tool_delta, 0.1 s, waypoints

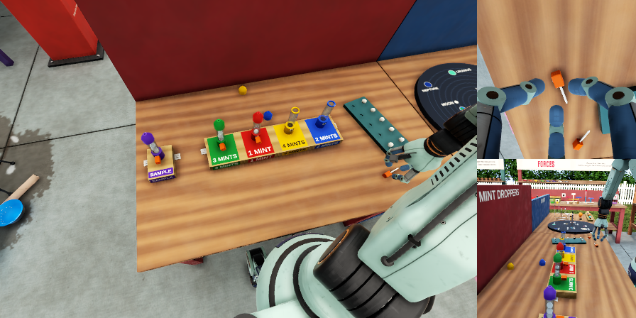R 510 617 291, 2 100 6, 36 -7 93, 32, tips 0 -24 147, 21 12 146, -21 12 146. Base. Head -14 62. Camera 685, 0 88 47, 100 0 0

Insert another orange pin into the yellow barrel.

R499504522499495563501t500500500i500500500m500500500 B500499501 E501500
